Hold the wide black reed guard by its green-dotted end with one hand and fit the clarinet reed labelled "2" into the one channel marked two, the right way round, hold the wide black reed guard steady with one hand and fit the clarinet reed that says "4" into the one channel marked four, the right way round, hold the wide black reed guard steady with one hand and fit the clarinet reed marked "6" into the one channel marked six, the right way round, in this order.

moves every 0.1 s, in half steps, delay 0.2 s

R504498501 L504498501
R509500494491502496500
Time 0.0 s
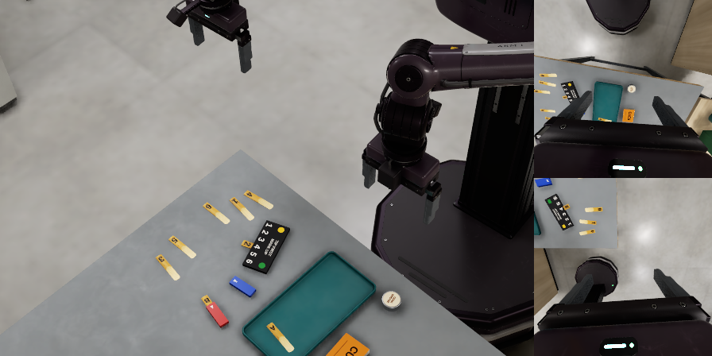C553 R458798550500600500423500564110e492701614 L535807469500600500577500436110e608721465

R518504483478506489500
R521506478470508486500
R521508476468508485500
R524506474466510485500 L502500500
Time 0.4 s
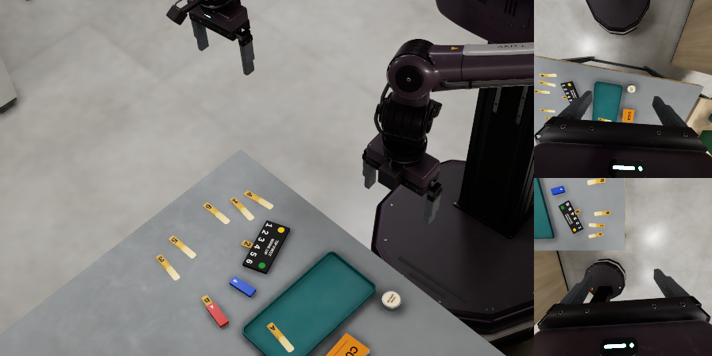C553 R461799547507599486426514566110e490707622 L535807469500600500577500436110e608721465

R524504474466510485500
R524504474468508487500
R521504476468508485500
R521504478466510485500
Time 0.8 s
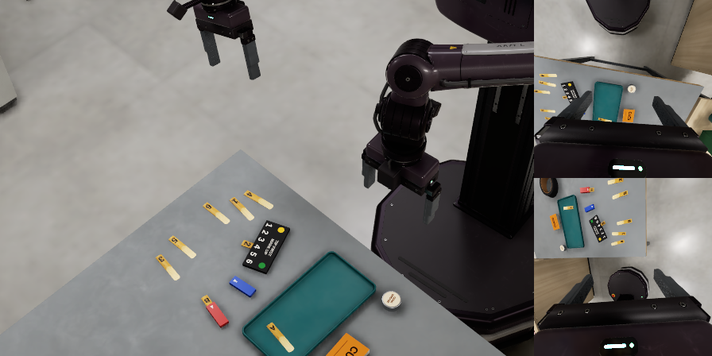C553 R465800541515591461434539564110e487721636 L535807469500600500577500436110e608721465

R521502480466510485500
R523502476470506488500
R521502480476504489500e506634511
R519502488480506490500e513606505
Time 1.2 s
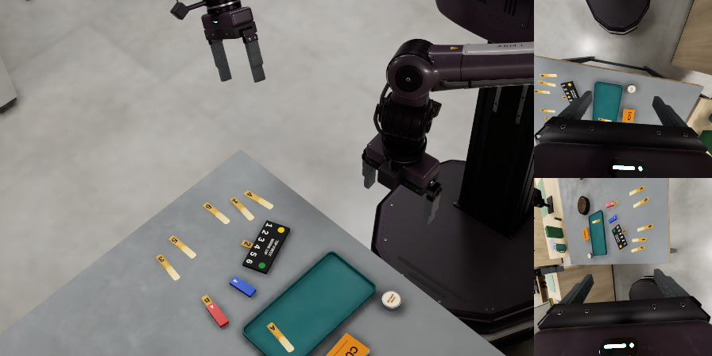C553 R469801535521576439443561556110e487749646 L535807469500600500577500436110e607721465

R518504491480508490500
R520498482472508488500
R517500485476506489500
hold
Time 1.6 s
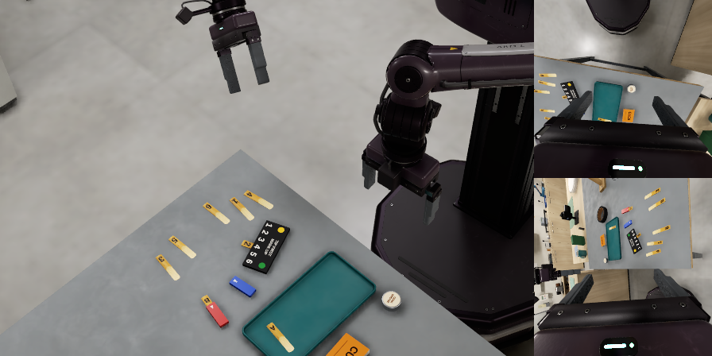C553 R472802531524562425452575546110e492773647 L535807469500600500577500436110e608721464

R505498497496500499500
hold
hold
R504498503
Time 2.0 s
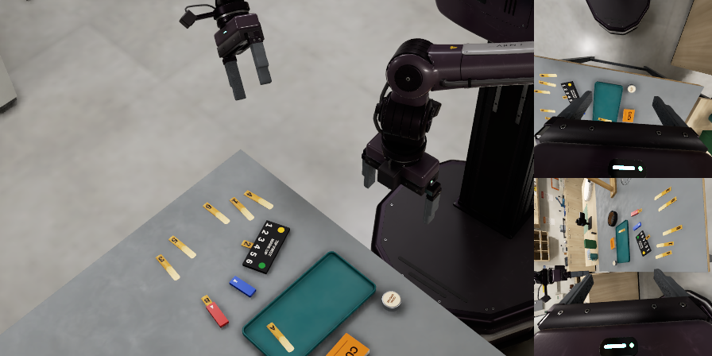C553 R473802530524556421454578542110e495777648 L535807469500600500577500436110e607721465

R504498503502500500460 L504498503502500500460
R503504495508498510460 L500498502511492504460e507502495
R501508484514494521460 L496498501522486511460
R503510476514492519500e461438480 L495498497523486509500
R503512476513494515500e466454475 L495500495517490506500
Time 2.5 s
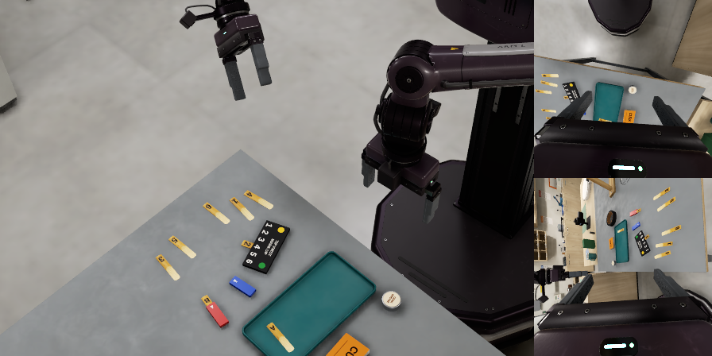C553 R473803529522561424450574545110e491771646 L534807470498600506579505439110e610722463

R498510479510498512467e473480470 L493498496515492505460
R498510481508498512500e479510463 L494498499515492505460
R502518470511494515500 L491496496517490506460
R505526448515492517500 L485498493521486506464
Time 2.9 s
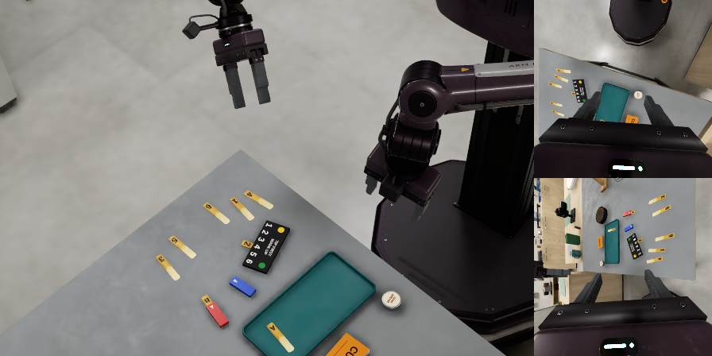C553 R472806523517570431440563549065e485766640 L532807468492598520583517447064e612725461

R504530429519490518500e468548385 L482500488525484507500
R502536421520490521500e467512383 L479500483529484506500
R503538417520490522500e471490382 L477500483533484507500
R502540419520490521500e479480383 L478500487534484505500
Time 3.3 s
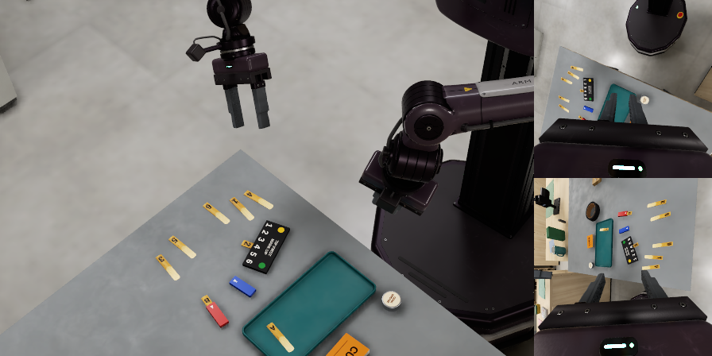C553 R471812511512580441430549552065e478775618 L528807466485592535587529460021e612731459

R502540421519490518500e487470383 L480502490532486504500
R500544422519490518500e497470383 L481504492532486503500
R500548422521488519500e512476374 L485506493532486503500
R499552424521488517500 L491510494524488501500
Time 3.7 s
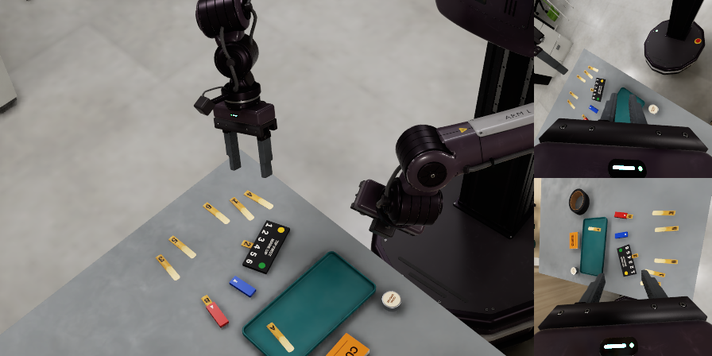C553 R471822492504589455419530551065e475769593 L523807463477580555590540479021e606737460

R500554429523488517500 L496512497516492501500
R502558441523486517500 L500506502508498502500
R503556454521486515500
R502552472514492509500 L503498505500500500500
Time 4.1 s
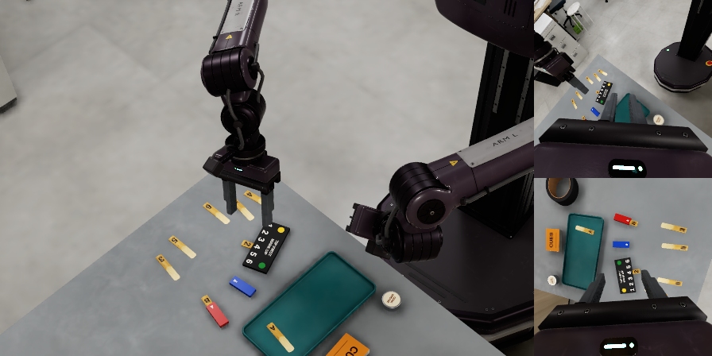C553 R470834476496596472412510546065e483766566 L520810461472570566590542493021e602742461

R503542486505498505500
R502526498
R502508502500500500500
hold
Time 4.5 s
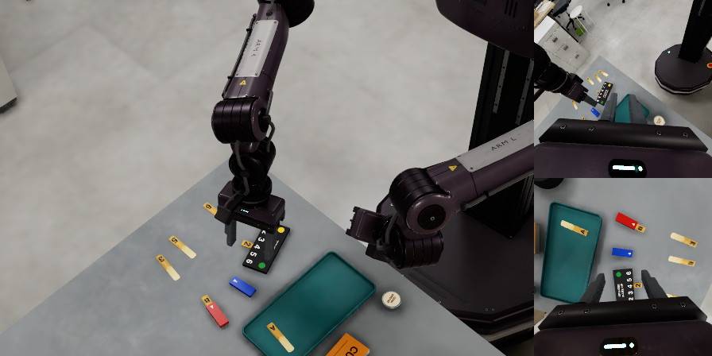C553 R470845470491598481409500542065e490766555 L520810461472569567590542493021e602742461

hold
hold
L503498505
R505498505 L505498507
